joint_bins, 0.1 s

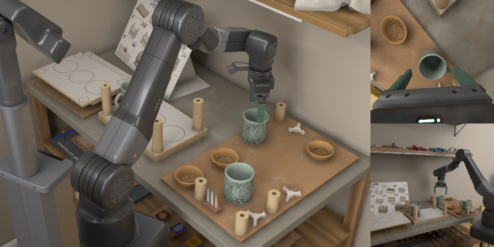R joints 10 50 61 0 69 46, 654 -170 131, 0 0 -100, 83 56 0, 106. Torso joints 498. Base. Camera -771 -671 1142, 72 38 -58, 47 -88 1

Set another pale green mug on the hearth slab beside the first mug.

128 132 130 128 122 128 247 128 128 128 128
